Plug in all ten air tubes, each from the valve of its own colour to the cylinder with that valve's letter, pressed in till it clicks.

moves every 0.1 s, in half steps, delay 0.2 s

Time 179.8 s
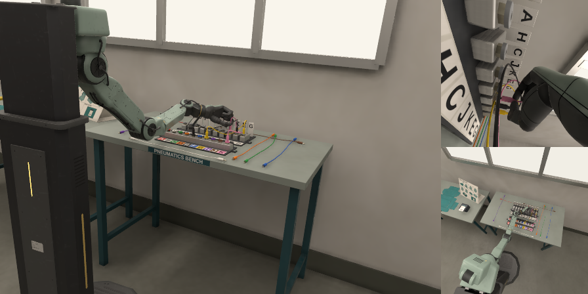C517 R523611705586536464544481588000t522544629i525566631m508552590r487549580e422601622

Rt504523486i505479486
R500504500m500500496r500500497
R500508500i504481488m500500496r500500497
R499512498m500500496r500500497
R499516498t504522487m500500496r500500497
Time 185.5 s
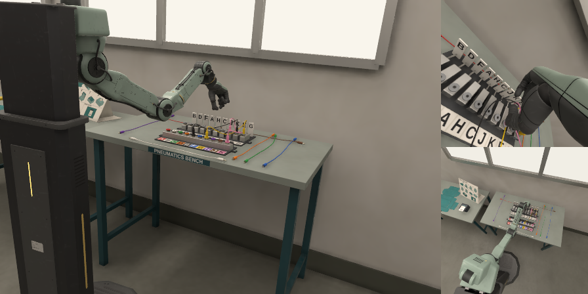C517 R504597718517598495547497588012t522535628i523578630m508552589r487549580e440579629

R493522507510498529500
R493520507509498520500
R495510506505498511500
hold
R500500500
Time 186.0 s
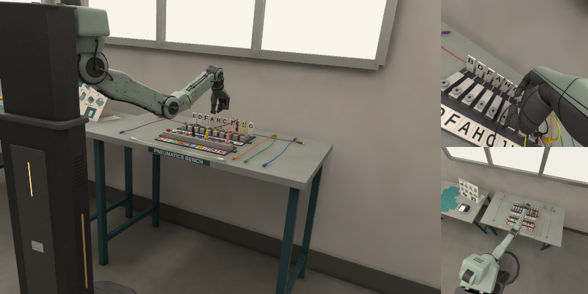C517 R501602720492600503545501589012t522535628i523578630m508552589r487549580e445576627

hold
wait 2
B503500500
B513500500
B526500500
B538500500
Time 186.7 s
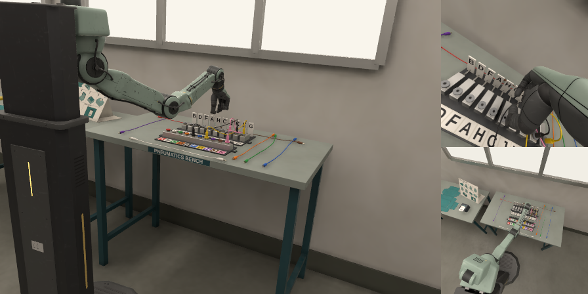C517 R501602721492600504545500589012t522535628i523578630m508552589r487549580e446576629

B546500500
B550500500
B549500500
B544500500
B535500500
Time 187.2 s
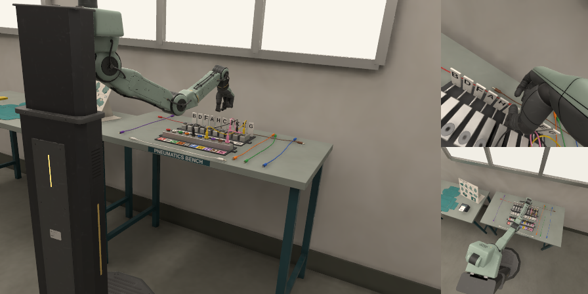C517 R510602746492600503545501589012t522534628i523578630m508552589r487549580e455576652

B524500500
hold
hold
hold
hold
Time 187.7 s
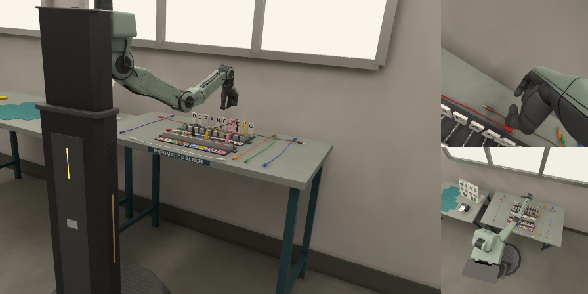C517 R514603757492600503545501589012t522534628i523578630m508552589r487549580e459576662

hold
R501512504
R500518500
R500526500498500501500
R503534505497500502500
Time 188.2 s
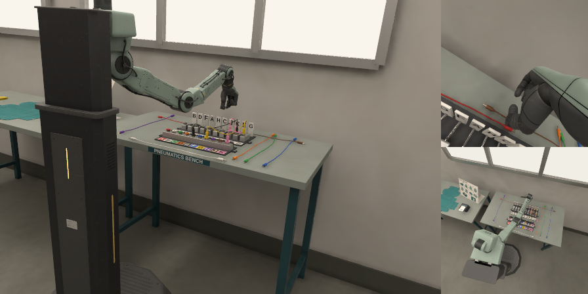C517 R514604756492600503545501589012t522534628i523578630m508552589r487549580e458577662

R505542511497500502500
R503548512
R499550503502500499500
R496550493505500497500
R497536492
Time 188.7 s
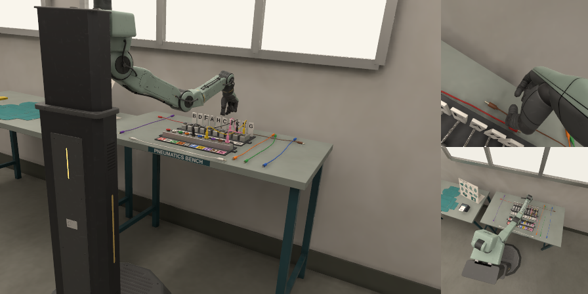C517 R515616758491600501545503589012t522534628i523578630m508552589r487549580e458577662

R499522496
R499510498502500499500
R499506498
R499502498
hold
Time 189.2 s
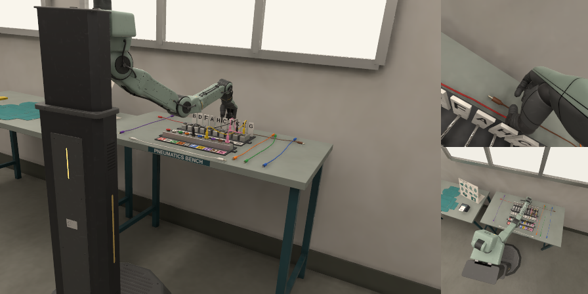C517 R514622757492600504545500589012t522534628i523578630m508552589r487549580e456582660

hold
R489514505504500509500
R481528511508500516500
R477532513510498518500
R475540510510500518500
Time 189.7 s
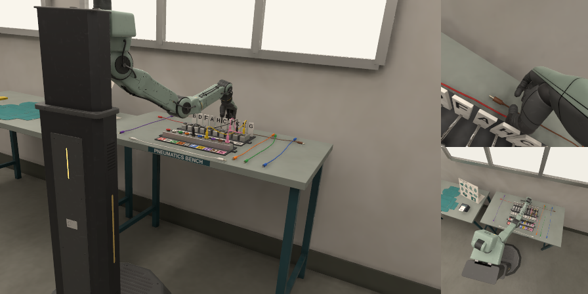C517 R513624758488599506545500589011t522535628i523578630m508552589r487549580e457582660

R479538505t501501500i500498500m500500499r500500499
R485528503506500501500t501504498i501495498m500500497r500500496
R490522500504500499500t501508497i501491497m500500496
R496516498t501508497i501491496m500500496r500500496
Rt501511496i502489496m500500496r500500497
